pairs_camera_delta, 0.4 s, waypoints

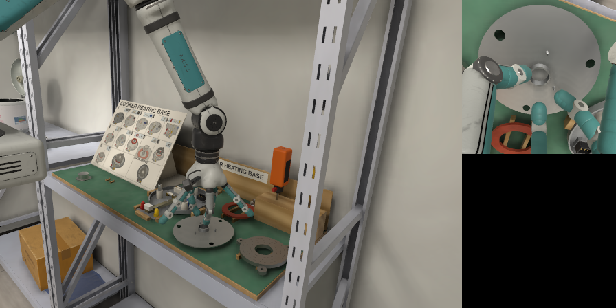R -69 159 799, -6 96 28, -26 -29 92, 36, tips 0 -26 146, 109 -35 133, 15 21 146, -15 21 146, -113 -36 129. Base. Camera 451, 6 -96 -28

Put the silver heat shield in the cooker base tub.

position x=-2 y=+30 z=+8 rotation rx=-0.5 ry=+0.0 rz=+0.0 grip=+1 index index_x=+3 index_y=-1 index_z=-4 middle middle_x=+0 middle_y=+0 middle_z=+0 ring ring_x=+0 ring_y=+0 ring_z=+0 little little_x=+0 little_y=+0 little_z=+0
